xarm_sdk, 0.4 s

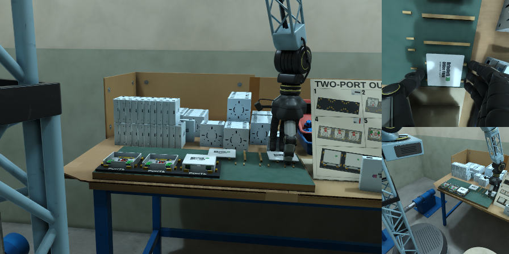R 777 -197 45, 0 1 -100, 93 36 1, 100, tips 0 -63 176, 30 61 178, 0 61 178, -30 61 178. Base. Camera -257 -421 339, 86 46 -21, 47 -88 1
arm.set_servo_cartesian([777.3, -197.1, 45.2, 179.6, -0.4, 111.0])
arm.set_gripper_position(561)
arm.move_thumb(0.0, -62.7, 176.2)
arm.move_index(30.3, 61.1, 178.1)
arm.move_middle(0.0, 61.0, 178.2)
arm.move_ring(-30.3, 60.7, 178.2)
base.move(0.0, 0.0, 0.0)

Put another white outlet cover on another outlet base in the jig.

arm.set_servo_cartesian([777.4, -197.0, 42.2, 179.6, -0.4, 111.0])
arm.set_gripper_position(562)
arm.move_thumb(0.0, -62.8, 176.2)
arm.move_index(30.3, 60.7, 178.1)
arm.move_middle(0.0, 60.7, 178.2)
arm.move_ring(-30.3, 60.6, 178.3)
